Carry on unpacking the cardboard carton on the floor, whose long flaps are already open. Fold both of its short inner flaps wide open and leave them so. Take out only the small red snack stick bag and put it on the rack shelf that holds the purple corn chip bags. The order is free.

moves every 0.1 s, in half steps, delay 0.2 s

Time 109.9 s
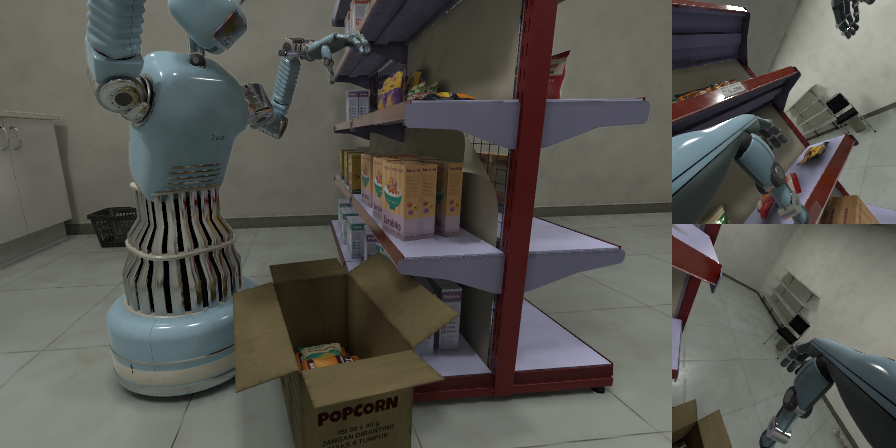C515 R487409436500600500573500432108t516523626i525655627m507655627r489656622l472656603e416411423 L510450541537588469430548553108t517477626i525345627m507344627r489344622l472344603e441489610

hold
hold
hold
hold
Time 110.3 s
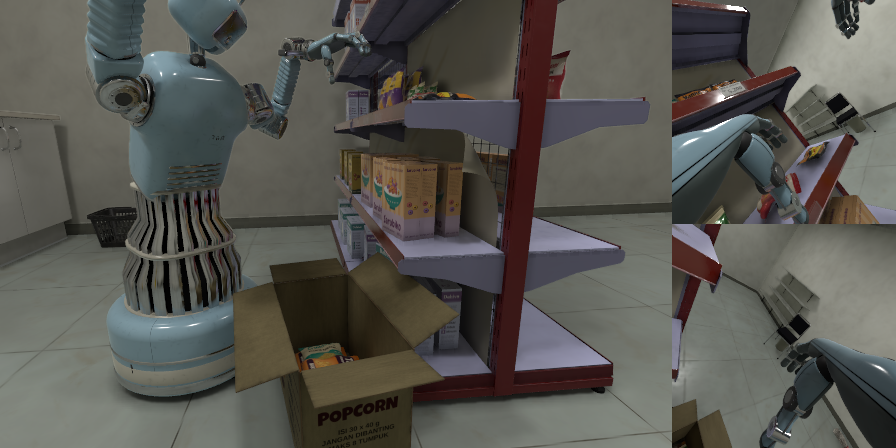C515 R487409436500600500573500432108t516523626i525655627m507655627r489656622l472656603e416411423 L510450541537588469430548553108t517477626i525345627m507344627r489344622l472344603e441489610

done
